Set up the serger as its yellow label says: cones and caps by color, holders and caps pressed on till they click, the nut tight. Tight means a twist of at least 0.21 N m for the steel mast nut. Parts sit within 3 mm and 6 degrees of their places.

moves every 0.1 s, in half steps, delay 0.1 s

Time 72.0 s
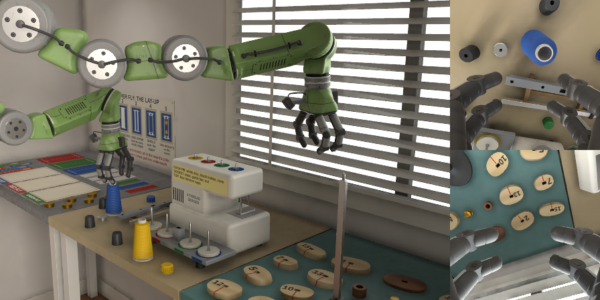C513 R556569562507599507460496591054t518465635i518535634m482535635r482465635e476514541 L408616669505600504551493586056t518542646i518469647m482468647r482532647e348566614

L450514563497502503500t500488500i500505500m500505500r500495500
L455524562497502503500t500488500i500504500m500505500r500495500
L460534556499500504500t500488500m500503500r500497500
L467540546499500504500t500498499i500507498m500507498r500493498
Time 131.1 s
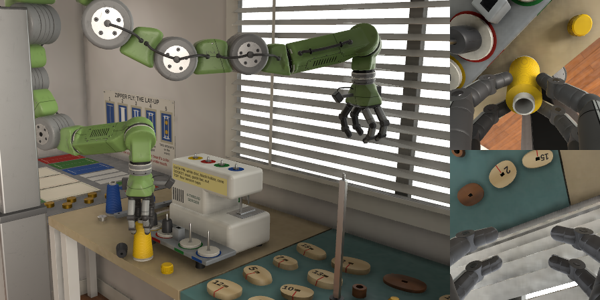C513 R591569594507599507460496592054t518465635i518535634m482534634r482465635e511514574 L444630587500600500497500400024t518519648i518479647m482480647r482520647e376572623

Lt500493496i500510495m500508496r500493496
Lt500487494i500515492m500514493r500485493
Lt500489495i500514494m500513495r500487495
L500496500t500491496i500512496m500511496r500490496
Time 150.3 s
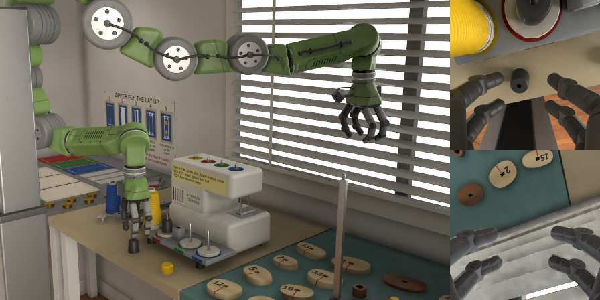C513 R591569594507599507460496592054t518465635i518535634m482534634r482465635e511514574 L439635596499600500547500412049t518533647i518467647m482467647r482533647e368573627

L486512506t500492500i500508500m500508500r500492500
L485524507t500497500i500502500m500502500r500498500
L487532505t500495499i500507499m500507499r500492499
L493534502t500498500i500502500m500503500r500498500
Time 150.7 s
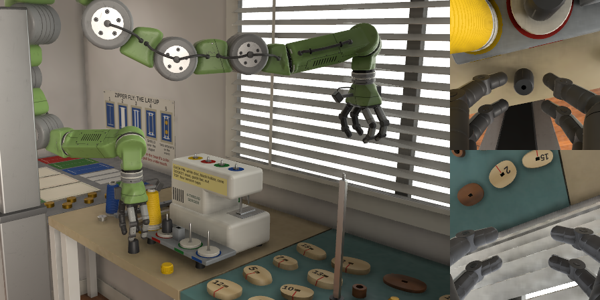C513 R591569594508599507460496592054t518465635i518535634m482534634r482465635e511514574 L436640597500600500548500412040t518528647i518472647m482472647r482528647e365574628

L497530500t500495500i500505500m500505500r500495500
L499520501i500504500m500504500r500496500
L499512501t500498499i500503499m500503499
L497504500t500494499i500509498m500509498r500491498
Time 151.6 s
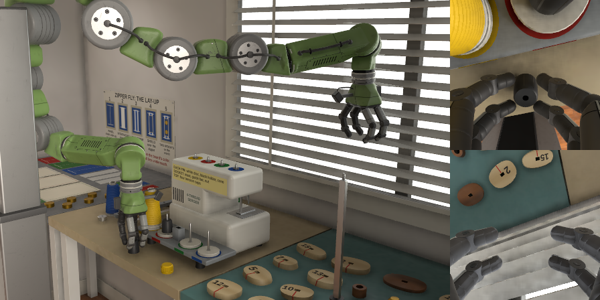C513 R591569594508599507460496592054t518465635i518535634m482534634r482465635e511514574 L436645597500600500548500412023t518520646i518481646m482481646r482519646e365575628

L497504500t500495500
Lt500495500i500504500m500505500r500495500
L497502500t500495500i500504500m500505500r500495500
L497502500t500495500i500504500m500505500
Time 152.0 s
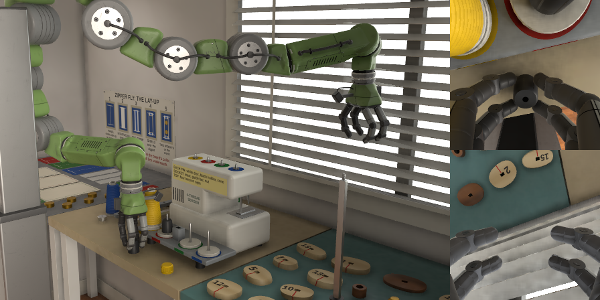C513 R591569594507599507460496592054t518465635i518535634m482534634r482465635e511514574 L436645597500600500548500412016t518515647i518483646m482485647r482516646e365575628

Lt500495500i500504500m500505500r500495500
Li500504500r500496500
Lt500499500i500502500m500501500r500499500
Lt500497498i500505498m500506497r500495498
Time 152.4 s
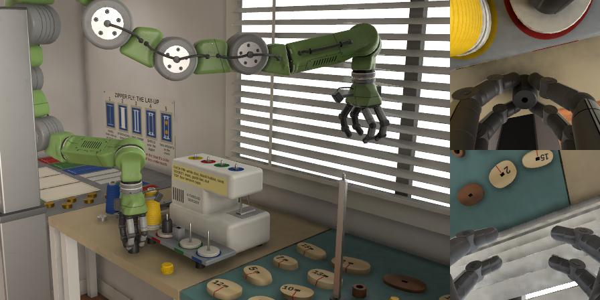C513 R591569594507599507460496592054t518465635i518535634m482534634r482465635e511514574 L436646597500600500548500412007t518510647i518488646m482489647r482511647e365575628

Lt500493496i500510495m500512494r500490495
L497496500t500490496i500513494m500515493r500487494
L497492500t500491496i500512495m500514494r500487494
L497484500
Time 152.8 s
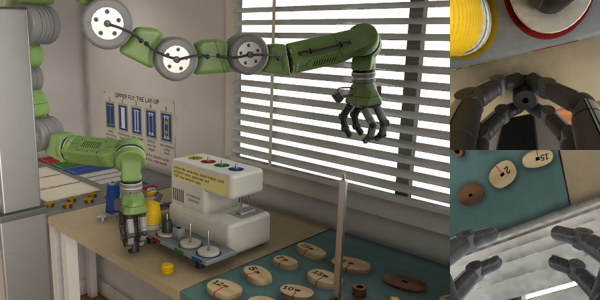C513 R591569594507599507460496592054t518465635i518535634m482534634r482465635e511514574 L436645597500600500548500412001t519508645i518491645m482493645r482508645e365575628

L500476500500502500500
L501464499
L504452498500506500500
L517438491500518500500
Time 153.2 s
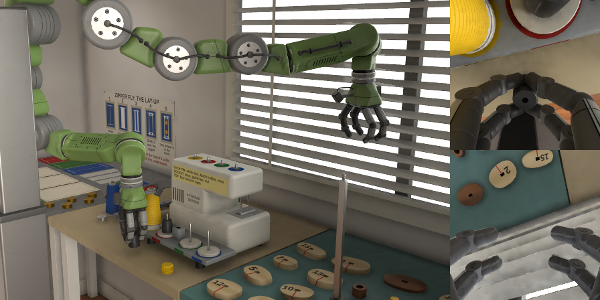C513 R591569594507599507460496592054t518465635i518535634m482534634r482465635e511514574 L437639597501600500547500412000t519507645i518491645m482494645r482508645e366573628

L534432485501532501500
L556434479501550501500
L573440476500564500500
L580450477500570500500
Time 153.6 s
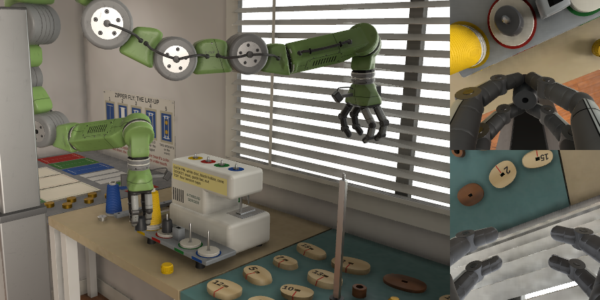C513 R591569594508599507460496592054t518465635i518535634m482534634r482465635e511514574 L446625594500600500519500402000t519507645i518491645m482494645r482508645e378568623

L583458480500572500500
L580466482500572500500
L575472485499570499500
L563482489499562499500
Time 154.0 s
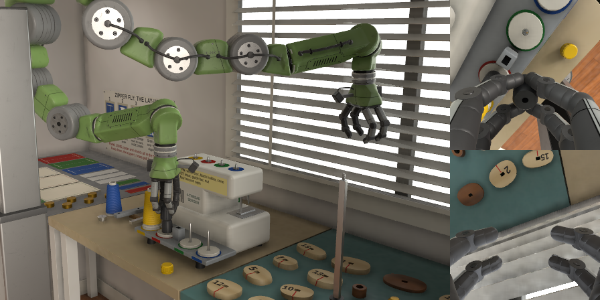C513 R591569594508599507460496592054t518465635i518535634m482534634r482465635e511514574 L464617589499600500466500406000t519507645i518491645m482494645r482508645e395561617

L551492490500554497500
L535502492500544497500
L524506495499534499500
L513508498499522499500t499494497i500509496m500509496r500491496
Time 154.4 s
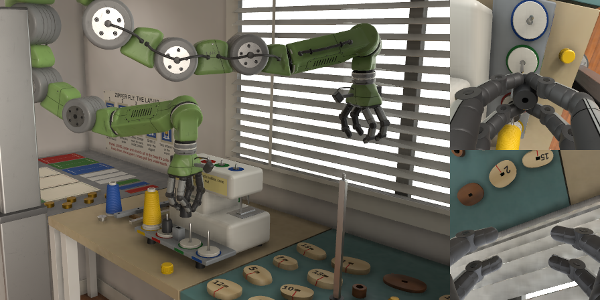C513 R591569594508599507460496592054t518465635i518535634m482534634r482465635e511514574 L475616587500600500434500425000t519507645i518491645m482494645r482508645e403557614

L506506500499512499500t499496498i500507497m500506497r500493497
L500504500501506499500
hold
Lt499495498
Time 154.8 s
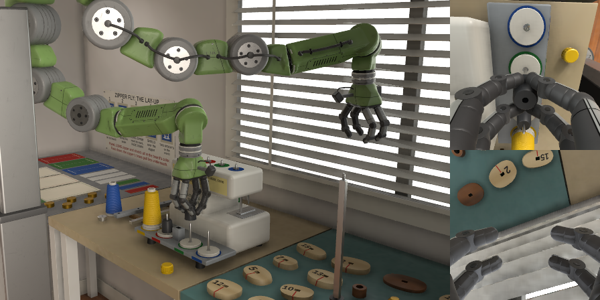C513 R591569595508599507460496592054t518465635i518535634m482534634r482465635e511514574 L477618587500600500427500431001t519508645i518491645m482494645r482508645e404557614

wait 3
L497498500
hold
L497496500
hold
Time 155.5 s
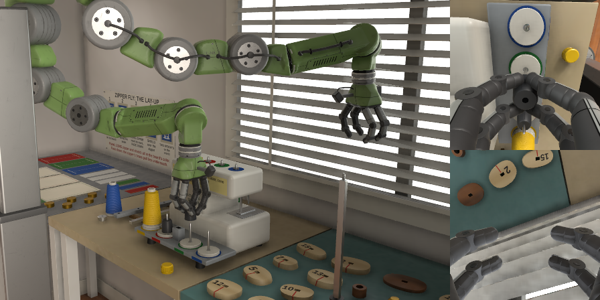C513 R591569594507599507460496592054t518465635i518535634m482534634r482465635e511514574 L477617587500600500427500431001t519508645i518491645m482494645r482508645e404557614

hold
hold
L496502499
L496506499
L497510500499500499500
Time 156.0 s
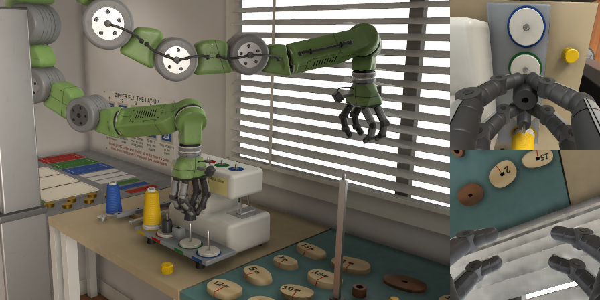C513 R591569594507599507460496592054t518465635i518535634m482534634r482465635e511514574 L477618587500600500427500431001t519508645i518491645m482494645r482508645e404557614

L497514500
L496520502
L497524500
L497528500
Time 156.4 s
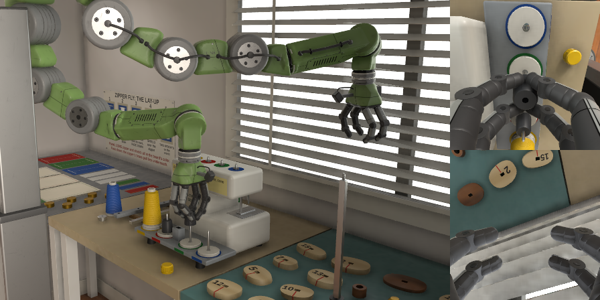C513 R591569594508599507460496592054t518465635i518535634m482534634r482465635e511514574 L477623587500600500427500431001t519508645i518491645m482494645r482508645e404559614

L497530500
L497530500
L497528500
L496526499
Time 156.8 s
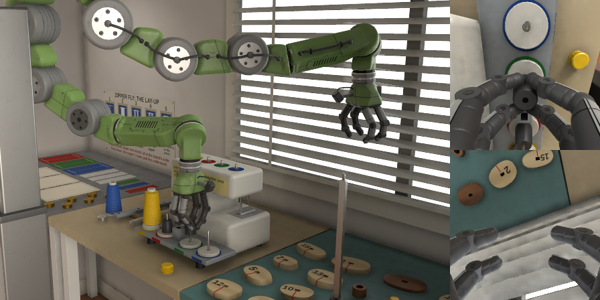C513 R591569594508599507460496592054t518465635i518535634m482534634r482465635e511514574 L477629587500600500427500431001t519508645i518491645m482494645r482508645e404560614

L494526500
L497526500t499493497i500509496m500509496r500491496
L497528500t499492497i500510496m500511496r500490496
L496528499i500511496r500488496
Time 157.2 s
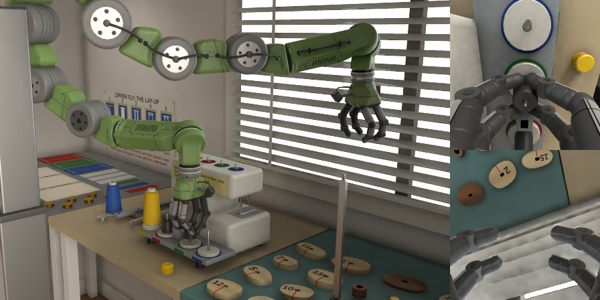C513 R591569595508599507460496591054t518465635i518535634m482534634r482465635e511514574 L477632587501600500427500431000t519507645i518491644m482494644r482508645e405561614

L496526499m500511496r500488495
L496520499
L496516499m500511495
hold
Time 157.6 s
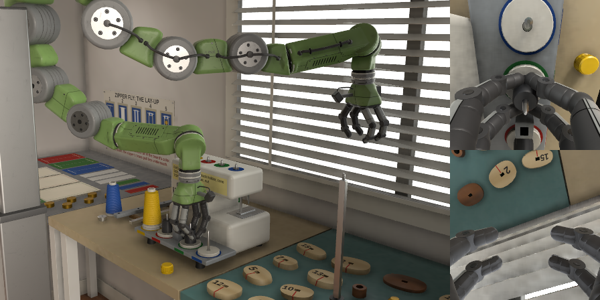C513 R591569595508599507460496592054t518465635i518535634m482534634r482465635e511514574 L477635587501600500428500431000t519507645i518491645m482494645r482508645e405561614

hold
hold
L497510500r500489495
L497504500t499500499i500503498m500503498r500496498
L496502499499500499500t499513501i500490501m500488501r500510501
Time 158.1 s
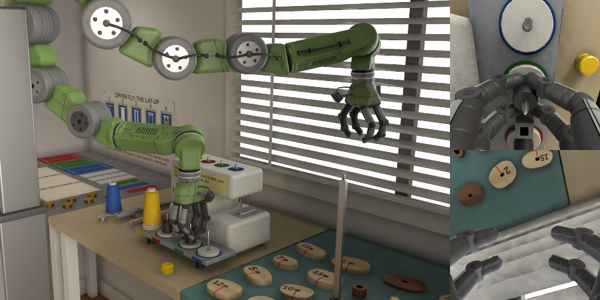C513 R591569594508599507460496592054t518465635i518535634m482534634r482465635e511514574 L477635587501600500427500431000t519507645i518491645m482494645r482508645e405561614

L496500499t499521502i500481502m500478502r500520502
L497496500t499522502i500479503m500476503r500522502
L497490500i500484501m500482501
L496484502t500505500i500493500m500493500r500507500
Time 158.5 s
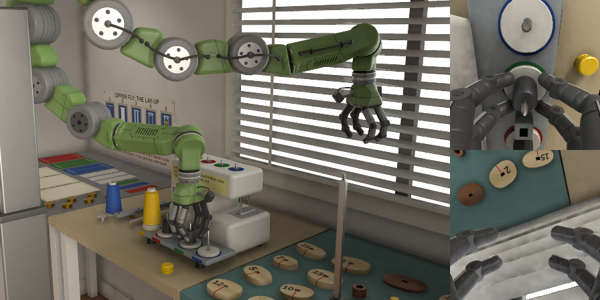C513 R591570594507599507460496592054t518465635i518535634m482534634r482465635e511514574 L477634587501600499427500431038t518528647i518474647m482474647r482526647e404562614

L494478500i500498500r500502500
L492466503500498500500t500499500
L486452506500494500500i500501500
L469438512500484500500
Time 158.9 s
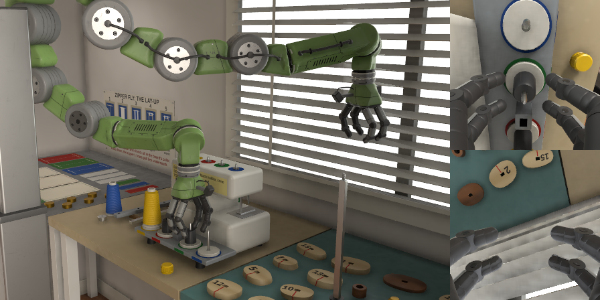C513 R591569594507599507460496592054t518465635i518535634m482534634r482465635e511514574 L476628587501600499428500430044t518530647i518470647m482470646r482530647e402561615

L451432522501472501500
L436432538501458501500
L426434554501448501500
L425442570500442500500
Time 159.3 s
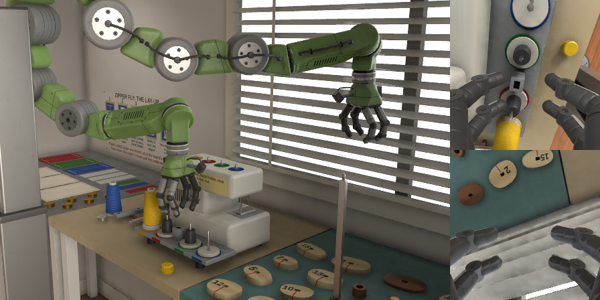C513 R591569594507599507460496592054t518465635i518535634m482534634r482465635e511514574 L465614593502600499447501415043t518530647i518470647m482470646r482530647e389561620

L428452581500440503500
L434464589500438503500
L440476595500434503500
L443492600500432503500
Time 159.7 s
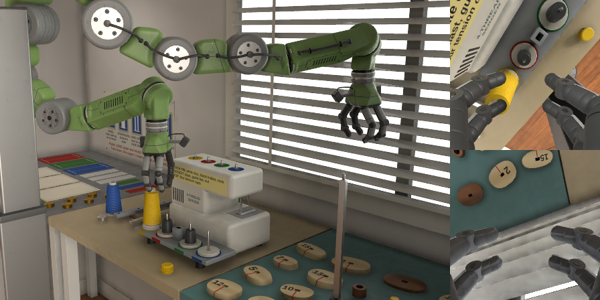C513 R591569595507599507460496592054t518465635i518535634m482534634r482465635e511514574 L451604611503600499490499401043t518530647i518470647m482470646r482530647e374561627

L447508602500430503500
L454528600500428503500
L463546594502428504500
L471556580502436504500
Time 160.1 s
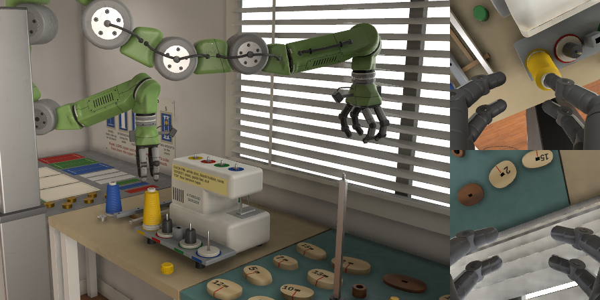C513 R591569594507599507460496592054t518465635i518535634m482534634r482465635e511514574 L441607633502600498541498409043t518530647i518470647m482470646r482530647e364564629

L482558563501446501500
L488554547501458501500
L492544534501468501500
L495530520503480500500
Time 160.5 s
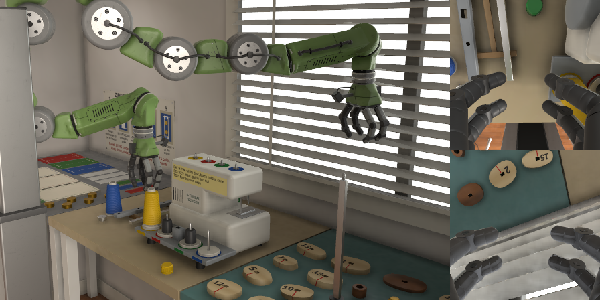C513 R591569594508599507460496592054t518465635i518535634m482534634r482465635e511514574 L438619645500600499572499430043t518530647i518470647m482470646r482530647e363569628

L495518511501488499500
hold
hold
hold
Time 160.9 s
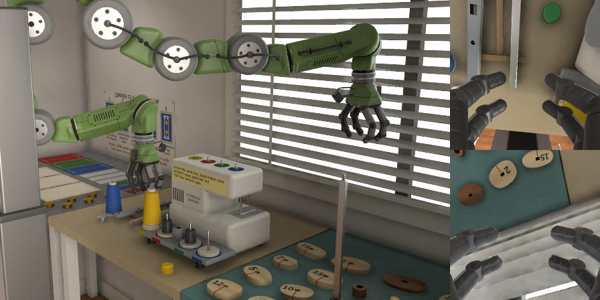C513 R591569594508599507460496592054t518465635i518535634m482534634r482465635e511514574 L437622647501600499577499436043t518530647i518470647m482470646r482530647e363570628

B501500500
B507500500
B515500501
B520500501
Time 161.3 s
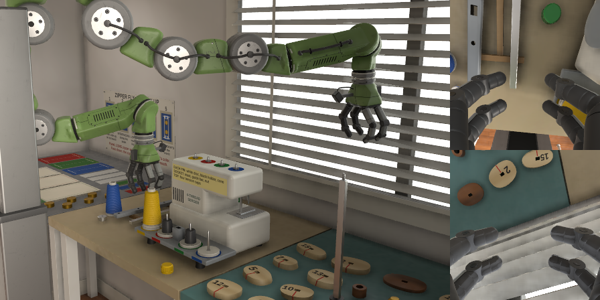C513 R592569595508599508460496592054t518465635i518535634m482534634r482465635e513514576 L438622648501600500577499436043t518530647i518470647m482470646r482530647e365570630

B516500501
L502502504
Rm500501500
hold
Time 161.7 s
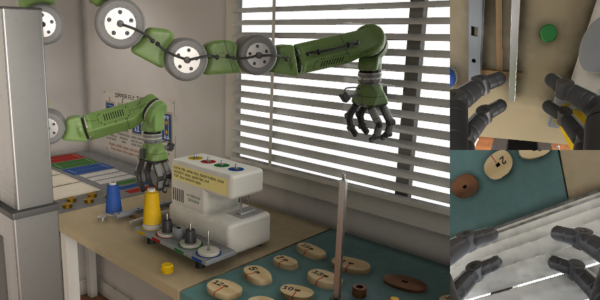C513 R596570600508599508458496591054t518465635i518535634m482533634r482465635e515515578 L443623653500600499577499436043t518530647i518470647m482470646r482530647e368570633

hold
hold
hold
hold
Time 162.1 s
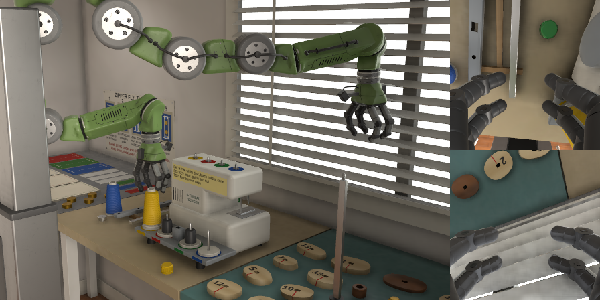C513 R596569600508599508459496591054t518465635i518535634m482534634r482465635e516514579 L442622652501600499577499436043t518530647i518470647m482470646r482530647e368570633

hold
hold
hold
R497498500500500500500 L510496510500494500500
